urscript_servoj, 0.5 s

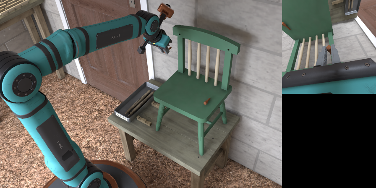R joints 23 -10 115 2 46 -3, 607 -229 486, 45 -17 -87, 36 93 0, 13. Camera -439 -550 1242, 67 30 -68, 32 -94 -11
servoj([0.4037, -0.1737, 2.0115, 0.0268, 0.7959, -0.0529])
rq_move(224)

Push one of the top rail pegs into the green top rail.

servoj([0.3954, -0.0982, 1.8966, 0.0242, 0.8235, -0.0427])
rq_move(255)
